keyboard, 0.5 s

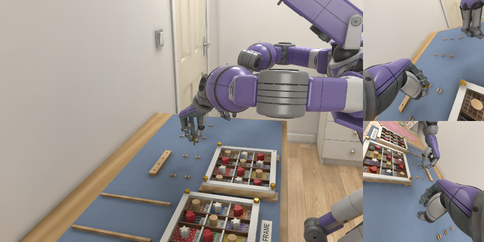R 169 431 1134, 0 100 0, -82 0 -57, 20, tips 15 29 124, 24 64 125, 7 64 125, -10 41 66. L 23 436 954, -1 100 0, 64 0 -77, 4, tips 15 -36 124, 24 -55 126, 6 -56 125, -10 -42 56. Base. Camera 531, -2 37 93, 100 5 0

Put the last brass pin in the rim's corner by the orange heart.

R> d16 r5 w40 e1 L> d139 r1 s5 e43 x4
